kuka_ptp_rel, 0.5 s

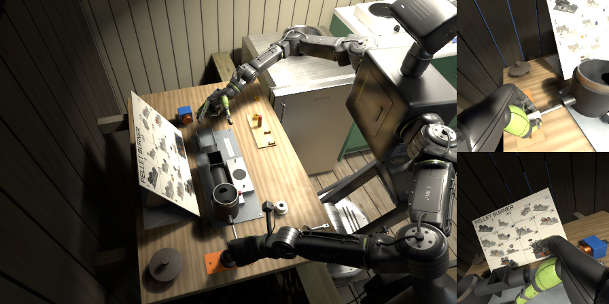R joints 60 56 -68 100 59 -27 86, 591 -149 166, 20 82 -53, 97 -25 -2, 96, tips 15 -12 123, 23 104 125, 6 106 126, -10 40 66, -21 39 59. L joints 93 58 -121 89 79 -19 56, 574 286 46, 4 -43 -90, -99 -12 1, 6, tips 16 -30 124, 16 -57 126, 7 -45 62, -10 -43 56, -22 -42 50. Torso joints 467. Base. Camera 651 668 970, -8 -63 -77, -99 14 0

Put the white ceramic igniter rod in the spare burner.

L: PTP_REL {A1 -0.19, A2 -0.64, A3 0.18, A4 -0.72, A5 0.62, A6 0.00, A7 -0.40}
L: GRIP(0.0)
